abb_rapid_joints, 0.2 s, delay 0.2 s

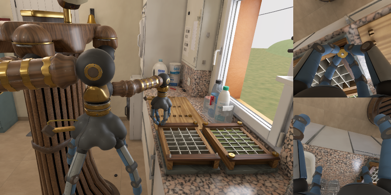R joints 74 96 -81 106 98 -97 -57, 615 -469 323, 0 0 -100, 0 100 0, 195, tips 0 -110 179, 109 0 179, 0 109 179, -109 0 179. L joints -60 79 102 133 -74 -89 -113, 487 264 109, 0 0 -100, -78 63 0, 21, tips 0 21 178, 19 -4 178, -5 -20 178, -21 3 179. Torso joints 426. Base. Camera 895 -788 697, -41 84 -35, 89 45 4
T_ROB_R: MoveAbsJ [73.6,95.8,-81.3,105.9,97.9,-96.6,-56.7], vmax, fine, tool0;
T_ROB_R: g_MoveTo 195.4;
T_ROB_R: Set_thumb [0.0,-109.6,178.9];
T_ROB_R: Set_index [109.4,0.0,179.0];
T_ROB_R: Set_middle [0.0,109.4,179.0];
T_ROB_R: Set_ring [-109.4,0.0,179.0];
T_ROB_L: MoveAbsJ [-60.4,79.3,101.9,133.5,-73.8,-88.8,-113.4], vmax, fine, tool0;
T_ROB_L: g_MoveTo 21.1;
T_ROB_L: Set_thumb [0.0,20.9,178.1];
T_ROB_L: Set_index [18.8,-3.6,177.7];
T_ROB_L: Set_middle [-4.9,-19.8,178.3];
T_ROB_L: Set_ring [-21.4,3.3,178.8];
Set_torso [426.1];
Set_base [0.0,0.0,0.0];

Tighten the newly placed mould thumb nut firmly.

T_ROB_L: MoveAbsJ [-60.3,79.5,102.0,133.4,-74.0,-88.6,-110.2], vmax, fine, tool0;
T_ROB_L: g_MoveTo 5.9;
T_ROB_L: Set_thumb [0.0,9.0,171.1];
T_ROB_L: Set_index [2.2,1.9,167.8];
T_ROB_L: Set_middle [0.8,-2.6,168.2];
T_ROB_L: Set_ring [-3.2,-1.8,168.6];
Set_base [0.0,0.1,0.0];
